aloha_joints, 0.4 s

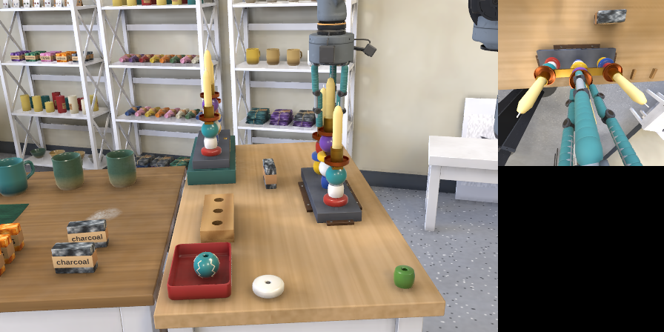R joints -2 1 41 104 -11 41 -102, 594 5 198, 0 0 -100, 100 3 0, 36. Torso joints 873. Base. Camera -155 914 519, 71 -61 -35, -66 -75 -3
[-0.029, 0.025, 0.720, 1.810, -0.188, 0.715, -1.775, 0.28, 0.873, 0.000, 0.000, 0.000]

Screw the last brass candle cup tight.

[0.073, -0.114, 0.721, 1.807, -0.178, 0.715, -2.440, 0.17, 0.873, 0.000, 0.000, 0.000]
